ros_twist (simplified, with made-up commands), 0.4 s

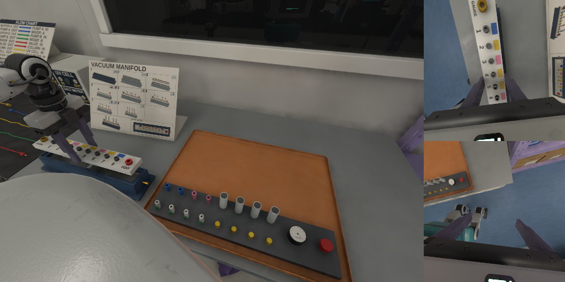R 307 -316 405, 0 0 -100, 0 -100 0, 128. L 183 627 121, 0 -1 -100, 93 38 0, 56. Base. Head 40 42. Camera 134 54 530, 57 48 -67, 64 -77 0

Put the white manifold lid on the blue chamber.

right_twist: {linear: {x: 0.000, y: 0.000, z: 0.000}, angular: {x: 0.00, y: 0.00, z: 0.00}}
right_gripper: {position: 0.128}
left_twist: {linear: {x: -0.009, y: 0.012, z: -0.033}, angular: {x: 0.00, y: 0.00, z: 0.00}}
left_gripper: {position: 0.046}
cmd_vel: {linear: {x: 0.000, y: 0.000}, angular: {z: 0.000}}
head: {pan: 0.00, tilt: 0.00}
